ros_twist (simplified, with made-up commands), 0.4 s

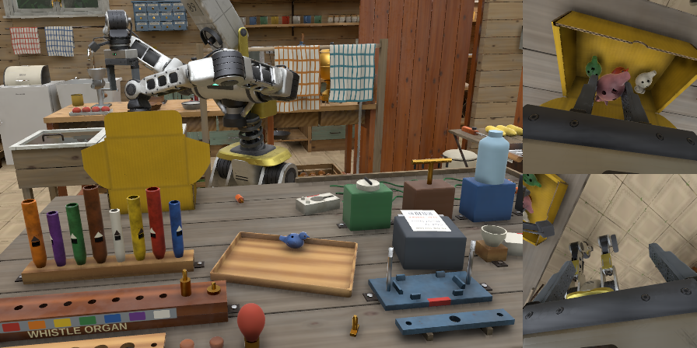R 345 -209 315, 0 0 -100, 0 -100 0, 110. L 467 -3 121, 19 17 -97, -67 74 0, 35. Base. Camera 1270 1005 469, -77 -56 -30, -58 81 -2

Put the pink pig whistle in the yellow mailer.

right_twist: {linear: {x: 0.000, y: 0.000, z: 0.000}, angular: {x: 0.00, y: 0.00, z: 0.00}}
right_gripper: {position: 0.110}
left_twist: {linear: {x: 0.000, y: 0.000, z: -0.036}, angular: {x: 0.00, y: 0.00, z: 0.00}}
left_gripper: {position: 0.030}
cmd_vel: {linear: {x: 0.000, y: 0.000}, angular: {z: 0.000}}
